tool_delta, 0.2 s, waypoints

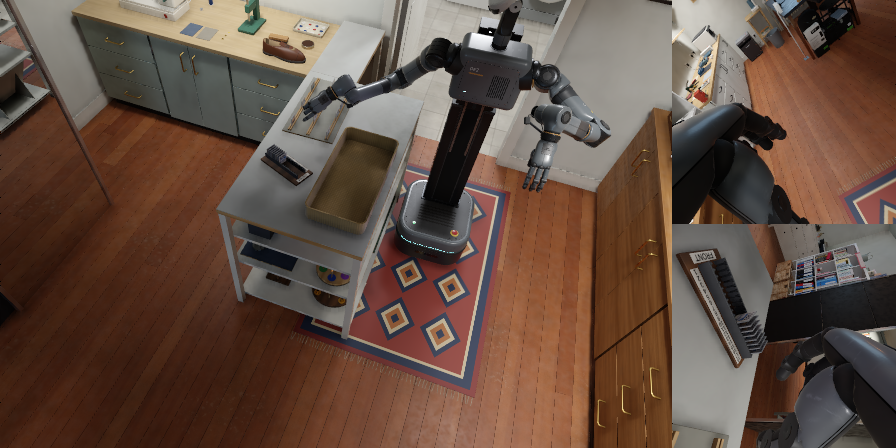R -45 1418 1706, -53 79 30, -62 -12 -78, 35, tips 17 11 123, 27 81 125, 6 44 75, -13 40 66. L 765 1203 1168, 0 100 0, 29 0 96, 96, tips 17 13 122, 29 -106 123, 6 -107 125, -18 -107 121. Base. Camera 1583, 4 79 61, 100 -6 0

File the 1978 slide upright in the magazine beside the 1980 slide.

R493448498497500495501t500500500i500500500m500500500r500500500 L500500500500500500500 B500500500
